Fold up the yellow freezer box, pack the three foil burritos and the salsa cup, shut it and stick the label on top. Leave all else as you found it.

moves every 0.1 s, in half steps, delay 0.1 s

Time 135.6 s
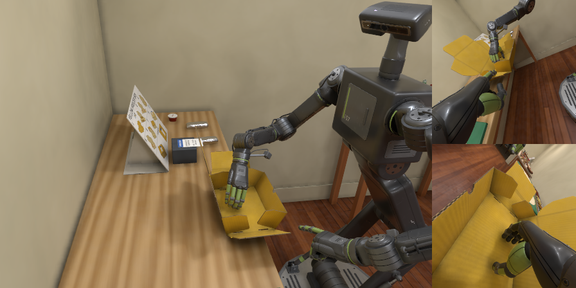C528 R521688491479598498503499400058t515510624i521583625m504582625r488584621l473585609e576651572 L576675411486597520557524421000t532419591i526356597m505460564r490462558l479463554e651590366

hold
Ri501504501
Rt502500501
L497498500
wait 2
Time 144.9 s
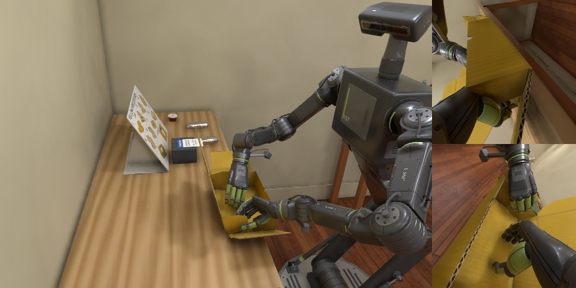C528 R521687491479598498503499400057t515510624i521583625m504582625r488584621l473585609e576651572 L522681452417547472532500405002t515468624i521451624m504452625r487451623l473451610e600621383

Rt502502500 Lt501494499
hold
Ri501500500
L503506500502500496500
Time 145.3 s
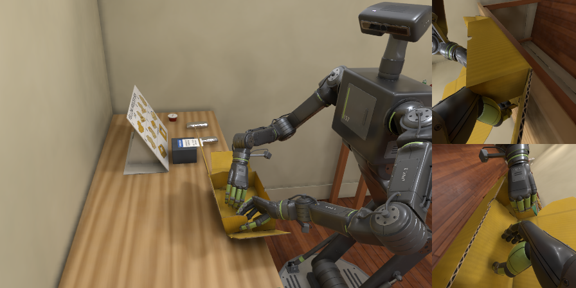C528 R521687491479598497503498400057t515510624i521583626m504582625r488584621l473585609e576651572 L523681452417547472532500405001t515468624i521452625m504452626r487451623l473452610e600621383

L504510502504500489500
Rt502502500 L506512500504500483500
L506512500506500482500
L503512500507498484500
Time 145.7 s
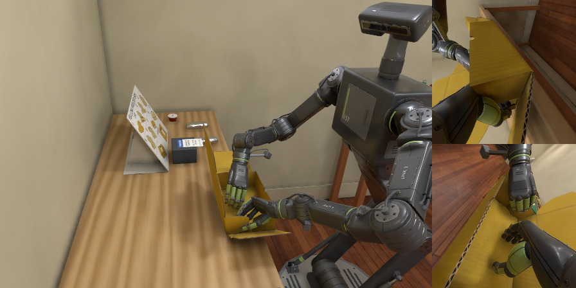C528 R521687491479598498503498400057t515511624i521583625m504582625r488584621l473585609e576651572 L524683452422557474532500405001t514469624i521453625m504452626r488451622l473452610e599618383

L503510500505498485500
L504510499504500486500
L502510499504500489500
Lt504493498l499500500
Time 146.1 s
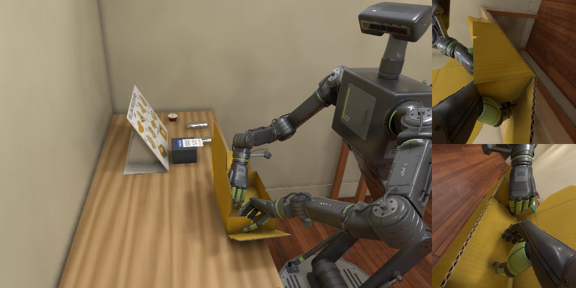C528 R521687491479598498503498400057t515511624i521583625m504582625r488584621l473585609e576651572 L525685453428565476532500405001t513469624i521453625m504453626r488451622l473451610e597616383

hold
hold
R502492506t500506500i500495500m500495500r500495500l500495500
R505460509t500505500 L502506496
R503428510i500495500
